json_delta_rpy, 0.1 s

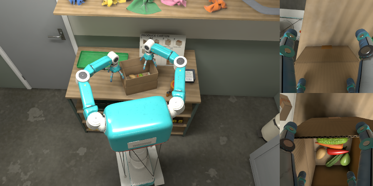R 568 -207 222, 2 0 -100, -75 66 -1, 126, tips 0 -73 123, 73 0 123, 0 73 123, -72 0 123. L 517 81 200, 0 0 -100, 66 75 0, 126, tips 0 73 123, 73 0 123, 0 -73 123, -72 0 123. Base. Camera -605 119 1642, 53 -11 -84, -21 -98 0

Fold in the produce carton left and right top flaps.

{"right": {"position": {"x": -1.3, "y": 12.1, "z": -2.4}}, "left": {"position": {"x": 0.9, "y": -9.6, "z": -5.4}}}
